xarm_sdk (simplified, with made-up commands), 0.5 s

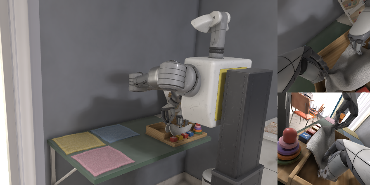R 522 -404 27, -14 5 -99, 0 100 5, 16, tips 15 28 135, 16 74 136, 7 47 80, -11 44 71. L 505 -230 111, -14 1 -99, -99 0 14, 0, tips 19 -49 132, 25 -62 136, 6 -61 135, -11 -54 132. Base. Camera -603 1005 669, 74 -64 -22, -65 -76 4
right.set_servo_cartesian([522.1, -404.5, 27.4, 177.2, -8.0, -179.7])
right.set_gripper_position(129)
right.move_thumb(14.8, 28.2, 134.6)
right.move_index(16.3, 73.5, 135.5)
right.move_middle(6.6, 46.8, 79.8)
right.move_ring(-10.7, 44.0, 71.0)
left.set_servo_cartesian([505.1, -229.8, 110.6, 172.2, 0.4, -90.1])
left.set_gripper_position(0)
left.move_thumb(18.5, -49.3, 131.7)
left.move_index(25.4, -62.0, 136.1)
left.move_middle(6.4, -61.0, 135.3)
left.move_ring(-10.9, -54.3, 131.7)
base.move(0.0, 0.0, 0.0)

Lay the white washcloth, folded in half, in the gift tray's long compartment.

right.set_servo_cartesian([521.7, -404.1, 22.3, 177.2, -8.0, -179.7])
right.set_gripper_position(126)
right.move_thumb(15.1, 28.3, 134.7)
right.move_index(16.2, 72.2, 135.5)
right.move_middle(6.4, 47.6, 80.1)
right.move_ring(-10.7, 44.0, 71.1)
left.set_servo_cartesian([505.1, -229.7, 110.6, 172.2, 0.4, -90.1])
left.move_thumb(21.3, -74.6, 117.8)
left.move_index(21.3, -40.8, 126.5)
left.move_middle(5.6, -51.3, 130.3)
left.move_ring(-10.9, -54.7, 131.7)
base.move(0.0, 0.1, 0.0)
